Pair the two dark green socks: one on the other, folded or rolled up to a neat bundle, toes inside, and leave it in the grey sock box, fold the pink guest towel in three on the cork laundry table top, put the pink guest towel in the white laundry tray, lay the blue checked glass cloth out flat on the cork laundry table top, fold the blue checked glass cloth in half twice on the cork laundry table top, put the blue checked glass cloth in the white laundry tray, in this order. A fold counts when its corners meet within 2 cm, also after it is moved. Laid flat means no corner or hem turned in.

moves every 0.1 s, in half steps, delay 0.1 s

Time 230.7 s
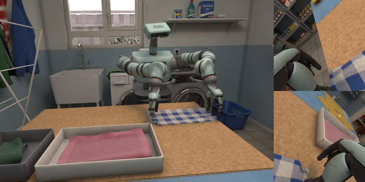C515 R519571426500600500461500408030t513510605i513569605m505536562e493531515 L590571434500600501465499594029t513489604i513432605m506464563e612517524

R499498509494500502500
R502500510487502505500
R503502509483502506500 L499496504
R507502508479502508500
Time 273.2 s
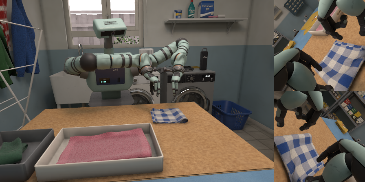C515 R524560462504600491541490409023t513515604i513564605m505537562e442517460 L549560462497599490527510596023t512485604i513436605m506463562e580497555

hold
hold
hold
R498520501 L498516501
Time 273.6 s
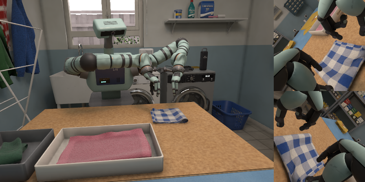C515 R524560462504600491541491409023t513515604i513564605m505537562e442517460 L550560462497599490527510596023t512485604i513436605m506463562e580497555

R500544500 L501538497502502499500
R500556500 L502552499
R498558501 L500558500
R496552501 L497552503
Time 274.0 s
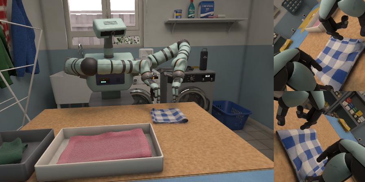C515 R524570461504600491541491409023t513515604i513564605m505537562e442522460 L550570462497600491528509596023t512485604i513436605m506463562e582500552

R497542503 L497542503
R497530503 L497530503
R498522501 L497522503
R498514501 L496514501
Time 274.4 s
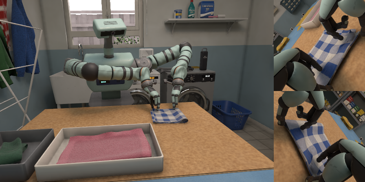C515 R524580461504600491541491409023t513515604i513564605m505537562e443528460 L550579462497600491528509596023t512485604i513436605m506463562e585504548

R497508503 L498508501
R497502503 L499504503
hold
R498500501 L496496501
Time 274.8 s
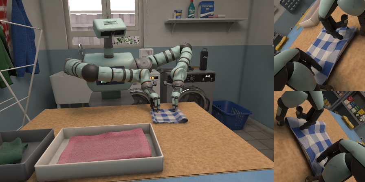C515 R524582461504600491541491409022t513516604i513564605m505537562e443530460 L550582462497600491528509596023t512485604i513436605m506463562e585506547

hold
Rt500499501
Rt500502501i500497500 Lt500497500i500502500
R500498500t500504500i500495500 L497498499t500495500i500505500
R501498497t500505500i500495500 L497500497499498498500t500495500
R501498496t500506500i500495500 L497498497t500495500i500504500
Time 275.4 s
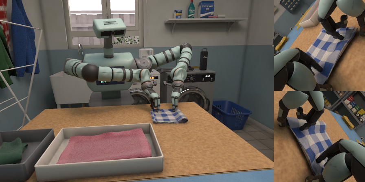C515 R524581461504600492541491409020t512516605i513561605m505537562e443530460 L550582461497600491528509596018t512482604i513439605m506463562e586506547

R501498496i500495500 L497498497498500501500i500504500
R501498496497500499500t500505500i500495500 L497498497t500496500i500504500
R501498496495500498500t500506500i500495500 L497498497496500501500t500496500i500504500
R501498496495500498500t500507500i500495500 L496498495t500495500i500505500
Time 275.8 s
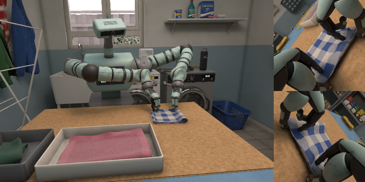C515 R525581460504599491541490409014t512520605i513555605m505537562e443530460 L550582461497599490527511596013t512479605i513443605m506463562e586507546

R501498496495500498500t500507499i500495500 L497498497496500499500t500495500i500505500
R501500496495500498500t501507499i501494500 L496498495494500500500t500495500i500505500
R499498496495500498500t501507499i501494500 L497498497494500502500t500494500i500505500
R499498496495500498500i501494500 L497500497494500502500t500494500i500505500
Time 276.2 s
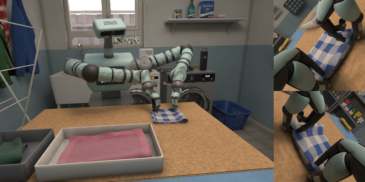C515 R525581459506599487540486410005t512526605i513549606m505537562e443530460 L549581459496599486527514595007t512475605i513449605m506463562e586507546

R501498497495500498500t500504500i501494499 L496500495t500493499i500505500
R501496497t500504500i501493499 L498500494496500501500t501492499i501506500
R499496496497500499500t500505500 Lt501492499i501506499
R499498498t500506500i501495499 L497498499497500499500i501507499
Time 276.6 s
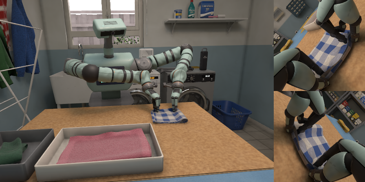C515 R526581458507599485540483410000t513529605i514544606m505537562e443531460 L549582458495599484527517595000t513470605i514454606m506463562e586508546

Rt500507499i501495498 Lt500493499i501507498
R498498501t500509499 Lt500498499i501506498
Rt500508497i500494498 Lt500493498
Rt501514495i502488496m500500498 Lt501487496i502512496m500500498
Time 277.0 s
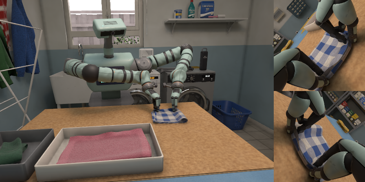C515 R526581458507598484540483410000t513531606i514544606m505537562e443530460 L549581458496598483527518595000t513469605i514456606m506463562e586508546

Rt502519492i503482492m500500497 Lt501481493i503517493m500500497
Rt502520492i503481492 L498498501t501480492i503519492
Rm500500497 Lm500500497
R498496501 L498496501
R498484494499500503500m500500497 L499484496499500498500t501480492m500500497
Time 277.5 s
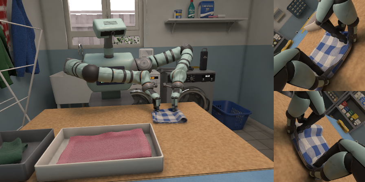C515 R526581458507598484540482410000t513530605i515543605m505537559e443530460 L549582458496598483527518595000t514469605i515456606m506463559e586508546

R498470488497500503500 L498470490499500496500
R498458484495502504500m500500497 L500458487496500495500m500500497
R499452479493502505500 L499454485496500495500
R499452479496500506500m500500498 L499454485495500493500m500500498
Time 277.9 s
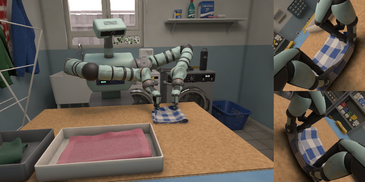C515 R526576455505598482540482410000t513530605i515543605m506537556e443527460 L549576456498598482527518595000t514469605i515456606m506463556e586507546

R498458484496500506500m500500498 L500460487m500499498
R498474490m500501498 L499474492497500497500
R497490499
hold
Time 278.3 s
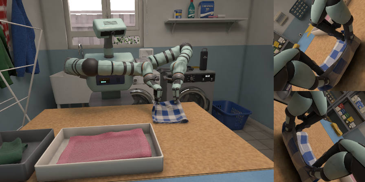C515 R526568451501598479540481411000t513530605i515543605m506537553e444523461 L550568453501598479528520594000t514469605i515456606m506462553e585505546

hold
R497476486496500499500 L499476485497500499500
R497452469493500498500 L499452468494500500500
R497436456491500499500 L497434456491500499500
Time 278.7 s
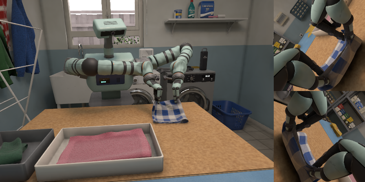C515 R526566449501597478540479411000t513530605i515543605m506538553e443522460 L550567451502598478528520594000t514469605i515456606m506462553e586506546

R496428448489500500500 L496426448489498498500
R492426443489500498500 L492424443489498500500
R487428441489500498500 L485426442489500500500
R471438438489500500500 L469438439489500498500e504538428
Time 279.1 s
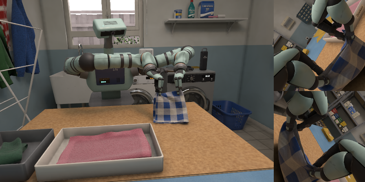C515 R525551438502596471540473413000t513530605i515543605m506538553e440516459 L549552439502596472527527592000t514469605i515456606m506462553e587511539

R453448434491500499500 L455448435489500498500e496538412
R441456432491500499500 L443454431491500499500e488540402
R437462433491500499500 L437462433491500499500e479540401
R436464434491500499500 L436464434491500499500e468530401
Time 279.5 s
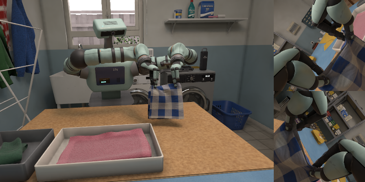C515 R517540423502593464540466415000t513530605i515543605m506538553e431512455 L541540424502594465528533590000t514469605i515456606m506462553e587519521

R436466434493500498500 L436464434491500499500e459518404
R436472434494500500500 L436472434491500499500
R436478434492500501500 L436478434491498499500
R437490433491500499500e448508487 L437490433491498499500
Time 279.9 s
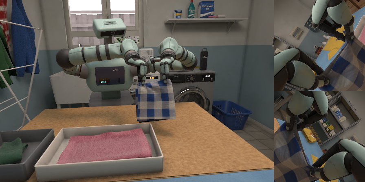C515 R503533407503591459540462417000t513530605i515543605m506538553e417511450 L527533409503592460528537588000t514469605i515456606m506462553e578523501

R437500433493500498500e449514489 L439500433489500500500
R439504433493500498500e454518491 L441506432489500500500
R440506435491500499500 L442508434491500499500
R441508436491500499500 L441510436491500499500
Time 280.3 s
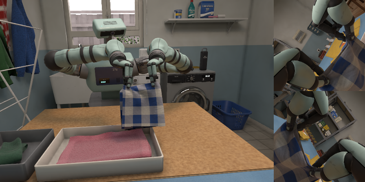C515 R490533391504589454540457419000t513530605i515543605m506538553e406513448 L513533393504589455528543586000t514469605i515456606m506462553e566526485

R440510435491500499500 L442512434491500499500
R441510432492500501500 L442512434491500499500
R442508434494500500500 L444510435489500500500
R443508438493500498500 L444510435489500500500
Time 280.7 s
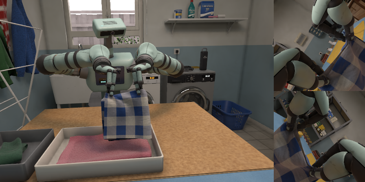C515 R477536376504586449540452422000t513531605i515543605m506538553e397517447 L500535378504587450528547584000t514469605i515456606m506462553e550529474

R445508441491502499500 L448510440492500501500
R458506454e492508501 L460508453494500500500
R469502469496500499500 L473504467494500500500
R486498486 L488500485
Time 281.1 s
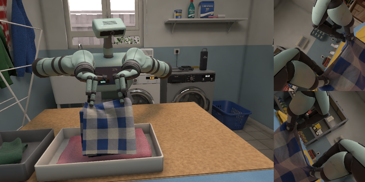C515 R465538362504584445539448424000t513531605i515543605m506538553e393520447 L488538364504584446528551582000t514469605i515456606m506462553e533529467

R497496499
hold
hold
hold
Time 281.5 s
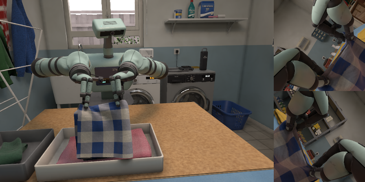C515 R463538360504583444540447425000t513531605i515543605m506538553e392520447 L487538362504583445528552581000t514469605i515456606m506462553e530529467

hold
R501498504 L503498503
hold
hold
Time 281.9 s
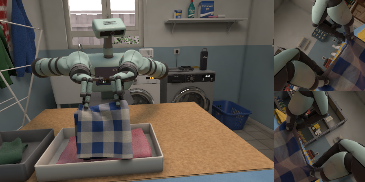C515 R463538360504583444539447425000t513531605i515543605m506538553e392520447 L487538362504583445528552580000t514469605i515456606m506462553e530529467

hold
hold
hold
hold
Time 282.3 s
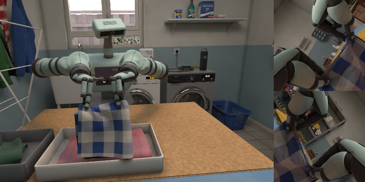C515 R463538360504583444539447425000t513531605i515543606m506538553e392520447 L487538362504583445528552581000t514469605i515456606m506462553e530529467

hold
hold
hold
hold
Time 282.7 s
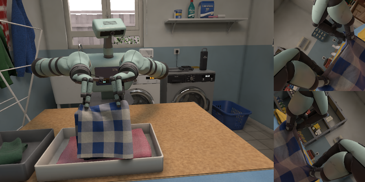C515 R463538360504583444539447425000t513531605i515543606m506538553e392520447 L487538362504583445528552581000t514469605i515456606m506462553e530529467

hold
R500500494 L500502494497500499500
R498506484497500499500 L500508483
R497514486 L497514486497500499500
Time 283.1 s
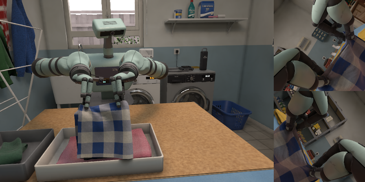C515 R464539359504583444539447425000t513531605i515543606m506538553e393520447 L487539361504583444528553580000t514469605i515456606m506462553e529529466

R498520494 L497520497
R497522510 L496524512
R498524524503498501500 L498526524501500502500
R496526531504500501500 L499528532504500501500
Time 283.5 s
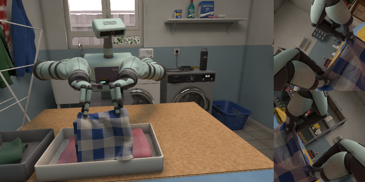C515 R463543357504582443539446425000t513531605i515543606m506538553e393523446 L486544359505582443529553580000t514469605i515456606m506462553e528532466

R495528534504500501500 L498530535506500500500
R497532537509500501500 L497530537509500501500e522514507
R496532542511500502500 L496532542511500500500
R497532544513500502500 L497532544513500502500
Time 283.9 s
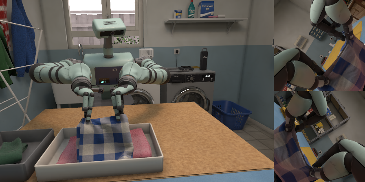C515 R462551364504585447540450423000t513531605i515543605m506538553e388527447 L486551366504585447528550582000t514469605i515456606m506462553e534537468

R499532543515500501500e490504502 L497532544515502501500
R496534542515500501500e492502501 L497534544517502500500
R495534540517500500500 L498534541518500502500
R497532537518500502500 L498532537516500503500
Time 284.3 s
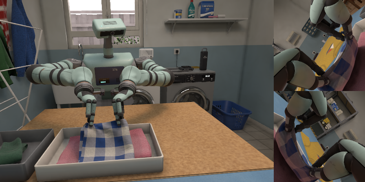C515 R462559374503590456540459418000t513531605i515543605m506538553e384528447 L485559375504590456529541587000t514469605i515456606m506462553e539540470

R499526532515500501500 L497526533515500501500
R499514520509500501500 L499514520
hold
hold
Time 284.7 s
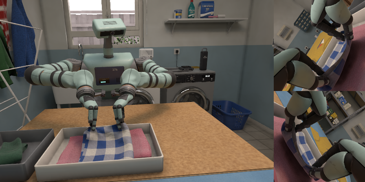C515 R461565380503594466540468414000t513530605i515543605m506538553e383529448 L485566382503594465528532590000t514469605i515456606m506462553e542542471

L499496504
hold
hold
R500502511504500501500 L501502508504500501500
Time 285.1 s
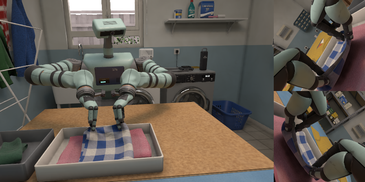C515 R461565380503594466540468414000t513530605i515543605m506538553e383529448 L485566382503594466528532590000t514469605i515456606m506462553e542542471

R499510520509500501500 L500510517509500501500
R497512522511500500500 L499514522511500502500
R497514522511500500500 L501514521511500502500
R497512520511500502500 L501512519511500500500
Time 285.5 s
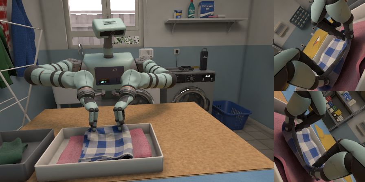C515 R461568384502596472540474412000t513530605i515543605m506538553e382529448 L485569385502596472528526592000t514469605i515456606m506462553e542543472

R497510516510500503500 L498510518511500500500
R498508513509500501500 L498510513511500500500
R498508511508500499500 L500508511509500501500
R500508511508500499500 L500506511507500502500
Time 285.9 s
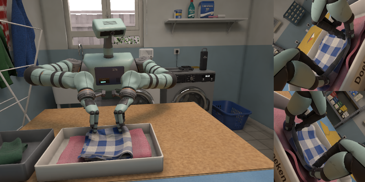C515 R460571387501598479541481411000t513530605i515543605m506538553e382529448 L484572388501598480528519594000t514469605i515456606m506462553e543543472

R500506511507500502500 L500506511506500500500
R499506509505500502500 L500508511506500500500
R498508507 L501508508
R499504504502500499500
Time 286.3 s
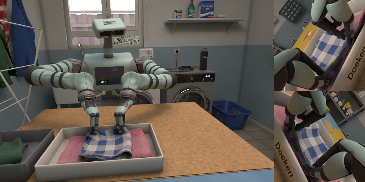C515 R460574389501599484541485410000t513530605i515543605m506538553e382529448 L484574390501599484527515595000t514469605i515456606m506462553e543544472

hold
hold
R500498500 L500496500i502518492
R499500496t501514495i501490496m500499502 L499496496t500487495i501511495m500501502
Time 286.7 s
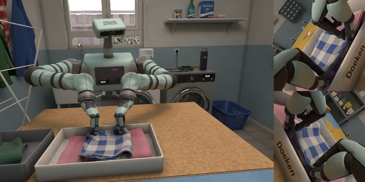C515 R460574389501599485541485410000t513530605i515543605m506538553e382530448 L484575390501599484527515595000t514469605i515456606m506462553e543544472

R500500494t500501498i499504499m500500505 L500498494t499500498i499497499m500500505
R500496494t500492499i499513500m500499508 L502496493t499509499i498488499m500502507
R500494494t500490499i499515499m500499507 L501494496t499512499i498486499m500501507
R501494496t500490500i499514500m500499505 L501494497t499511500i498488500m500500505
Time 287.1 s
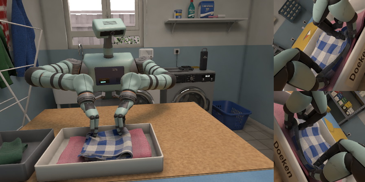C515 R460575387501599485541486410003t513528604i513550605m506537559e382530448 L485575388501599485527515595002t513472604i514450605m506464559e541544471

R499492498t500495500i499506500m500500502 L499492498t500505500i499495500m500500502
R500488500i500501500 L500488500m500500501
R500482500 L500480500
R500472500i500499500 L500472500
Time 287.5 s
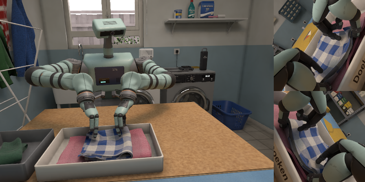C515 R460573386501599485541485410014t513521604i513559605m506536562e383530448 L485573388501599485527515595014t513479604i512442605m506464562e541543471

R499460503 L499460504502500499500
R498450507503500501500 L499450509504500501500
R498446513507500502500 L498444511506500500500
R501444519509500501500e507466502 L500446517509500501500
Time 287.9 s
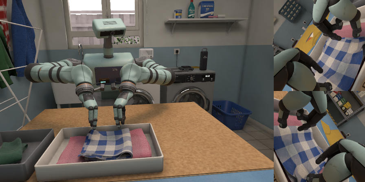C515 R460564386501599486541487410014t513520604i513558605m506536562e383526448 L484564388501599487528513595014t513479604i512442605m506464562e540539470

R499448526509500501500e501464504 L499450526509500501500
R498456529509500501500 L498456530508500499500
R499476520 L499474522
R501490508
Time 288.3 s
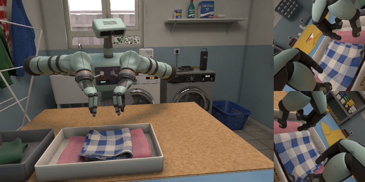C515 R460555392500600492541493409014t513520604i513558605m506536562e383518449 L484555393501600493528507596014t513479604i512442605m506464562e541532470

hold
hold
R502502487493502498500 L512492517503502501500
R504508471486504497500 L528488530503504501500
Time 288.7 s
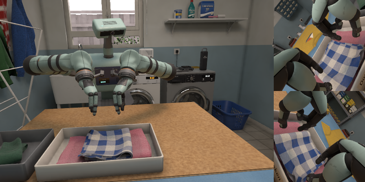C515 R460555391500600492541493409014t513520604i513558605m506536562e383518449 L484555394501600493528506596014t513479604i512442605m506464562e541532470

R506514457480504497500 L542486540504506501500
R508520446473506497500 L551484547507506502500
R509522442471508496500 L554484550507506502500
R507522444473506495500 L555484552506508500500
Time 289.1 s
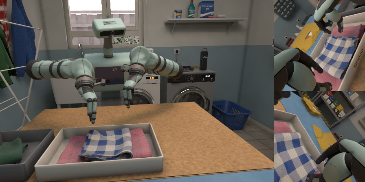C515 R461559380502597476536477410014t513520604i513558605m506536562e385522448 L494552403500600497532503595014t513479604i512442605m506464562e551531475

R506526453477504496500 L553484551506506500500
R505530462482504498500 L550484550504504501500
R502534471489504500500 L547484547
R501536485 L543486542
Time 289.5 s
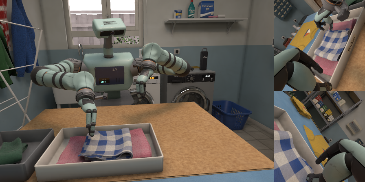C515 R463565369503593462533463413014t513520604i513558605m506536562e390530447 L506549414499600499535501594014t513479604i512442605m506464562e564530483

R501532491 L536488536
R500528494 L530488530
R499522496 L522492524
R500516500 L512492517
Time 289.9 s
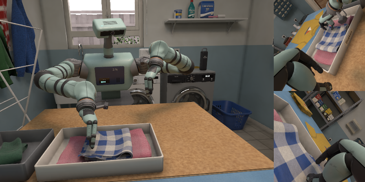C515 R463573366503592461532463413014t513520604i513558605m506536562e393535446 L514547421499600500535501594014t513479604i512442605m506464562e571528491

R498508501 L505494509
hold
R497498503t500501500
hold
hold
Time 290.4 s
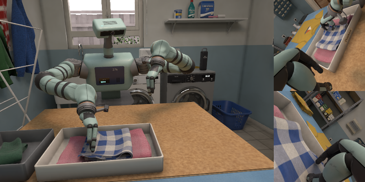C515 R463575366503592461532462413014t513521604i513558605m506536562e393536447 L515547422499600500535500593014t513479604i512442605m506464562e573528493

hold
hold
R496496501 L496496501
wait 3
R499498503
R499500503
R499502503
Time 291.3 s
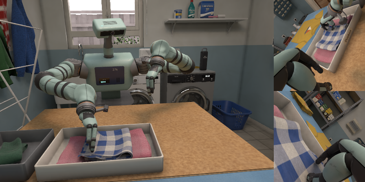C515 R463575366503592461532462413013t513521604i513558605m506536562e393536447 L515547422499600500535500593014t513479604i512442605m506464562e573528493

R500500500t500499501
R501498497
R502498495
R502498495e515496499
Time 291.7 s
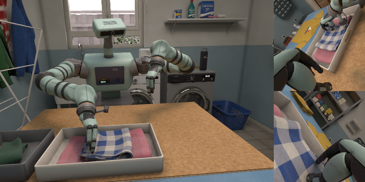C515 R463575365503592461532462413014t513521605i513558605m506536562e394537447 L515547422499600500535500593014t513479604i512442605m506464562e573528493

R504498494
R504498494
R502496495
R501496497t500501499
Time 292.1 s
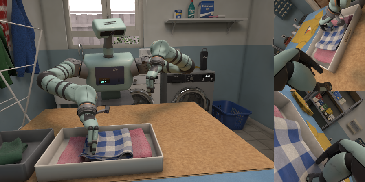C515 R464575364503592461532463413014t512520605i513558605m506536562e396536446 L515547422499600500535500593014t513479604i512442605m506464562e573528493

hold
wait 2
Rt501500500
Rt501504499i501497499
R499492503t501510498i501491498m500500498
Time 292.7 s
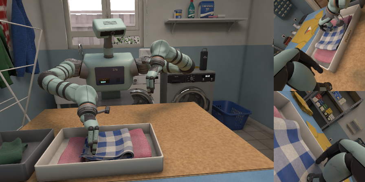C515 R465575363503592461532463413013t512521604i513558605m506536562e397536446 L515547422499600500535500593014t513479604i512442605m506464562e573528493

R499488503t502514496i502487496m500500497
R497480503t501512497i501489497
R498472507t500492502i499507502m500500502
R499464515t499488503m500500502
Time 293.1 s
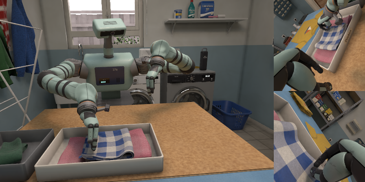C515 R465573363503592461532462413000t514534601i514546602m506536559e397535446 L515547422499600500535500593014t513479604i512442605m506464562e573528493

R503460525t499488503
R505462538m500500501
R508464550
R510472552e487484500
